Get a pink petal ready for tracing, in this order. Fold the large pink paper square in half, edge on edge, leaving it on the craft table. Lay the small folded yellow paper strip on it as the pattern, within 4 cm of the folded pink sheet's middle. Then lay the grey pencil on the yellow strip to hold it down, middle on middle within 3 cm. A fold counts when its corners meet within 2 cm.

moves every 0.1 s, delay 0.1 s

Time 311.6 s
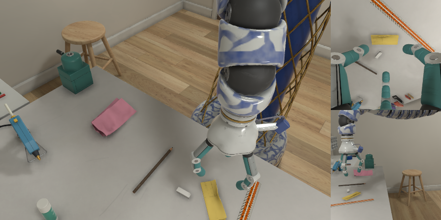C544 R530622330500600498462498407075t500455646i539522647m461523647e530541397

R501532500e499529499
R500533500e499531499
R500531501e500531499
R500527501e499528500
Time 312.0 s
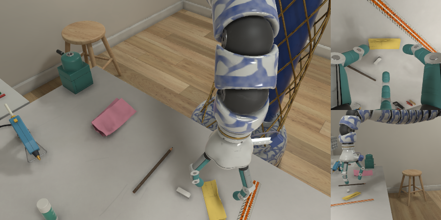C544 R530633330500600498462498407075t500455646i539522647m461523647e529550396

R501525501e499527500
R501521501e499525500
R501513501
hold
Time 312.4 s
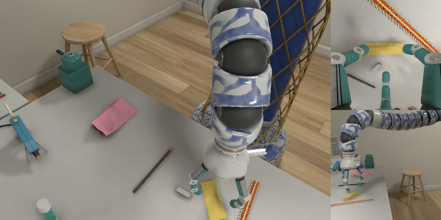C544 R530641330500600498462498407075t500455646i539522647m461523647e529559397

hold
hold
R501513501
R501525501
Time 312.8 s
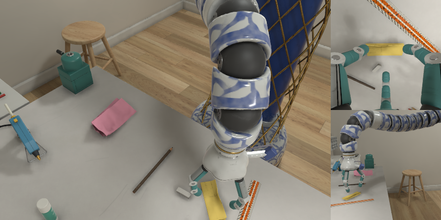C544 R530642330500600498462498407075t500455646i539522647m461523647e529561397

R501532501500499500500
R501529502
R501520501
hold
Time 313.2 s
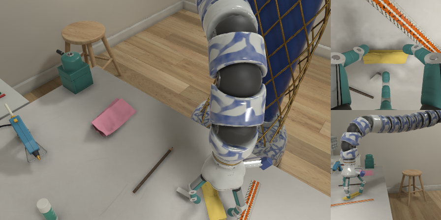C544 R530651330500600499463499407075t500455646i539522647m461523647e530564396

hold
R502500501
hold
hold
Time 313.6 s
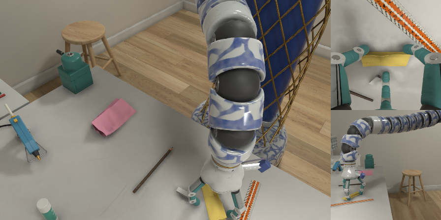C544 R530653330500600499463499407075t500455646i539522647m461523647e530565395

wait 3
R500500501
hold
hold
Rt500505500i495498500m504497500
hold
R501501500m504497500
Rt500505500i496497500m504498500
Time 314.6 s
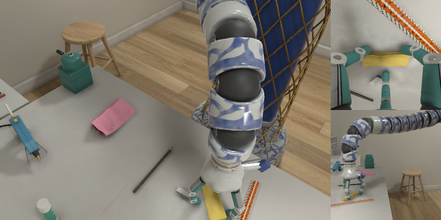C544 R530653330500600499463499407068t500458646i536521647m463521647e530565396

R501500500t500505500i496497500m504498500
Ri496497500m504498500
Rt500505500i495498500m504498500
Rt500505500i495498500m504498500
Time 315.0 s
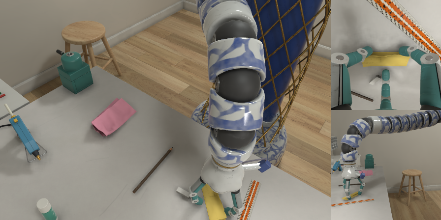C544 R530653330500600499463499407058t500463647i531518647m467519647e530565395

R501500501t500505500i495498500m504498500
Rt500505500i496497500m504498500
Rt500505500i496497500m504498500
Rt500505500i496497500m504498500
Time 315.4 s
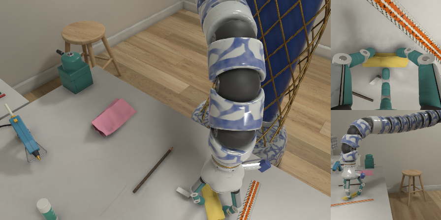C544 R530653330500600499463499407048t500468646i527516647m471517647e530565395

Rt500505500i496497500m504498500
Rt500505500i496497500m504497500
Rt500505500i495498500m504497500
Rt500505500i495498500m504497500
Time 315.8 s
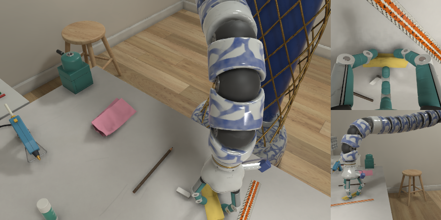C544 R530653330500600499463499407036t500474646i522512647m476514647e530565395

Rt500505500i495498500m504498500
Rt500505500i495497500m505498500
Rt500505500i495497500m505498500
R500501501t500505500i495497500m505498500
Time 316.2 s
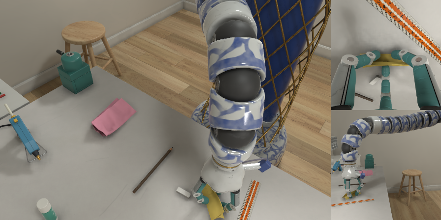C544 R530653330500600498463498407027t500479646i518510647m479512647e530565395

Rt500505500i495497500m505497500
Rt500505500i495497500m505497500
R501500501t500505500i494497499m505497499
Rt500505500i494497499m505497499
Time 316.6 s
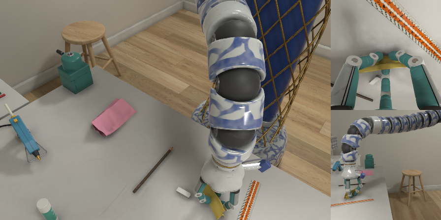C544 R530653330500600498463498407016t500485647i513507647m484509647e530565396

Rt500505500i495497500m505498500
R500500501t500505500i495498500m504498500
Rt500505500i495498500m504498500
R500501501t500505500i495497500m505497500
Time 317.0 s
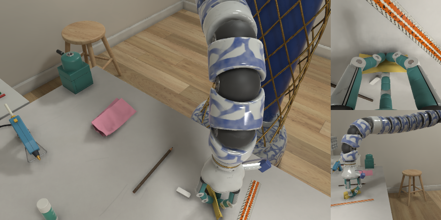C544 R530653330500600498463498407005t500491647i508504647m488506647e530565396

Rt500505500i494497500m505497500
R501501501t500506499i494497499m504498499
R501501501t500508499i493497499m502499499
Rt500507496i491496495m509495495
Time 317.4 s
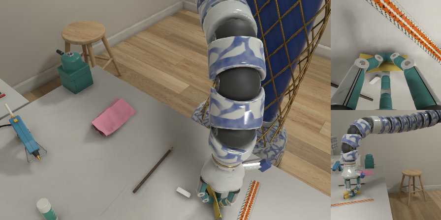C544 R530652330500600498463498407002t500493648i506503649m489506648e530565396

R500501501t500511494i486492491m515492492
R500501501t500515491i481489487m520489489
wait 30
R500498502
R500493502e499494500
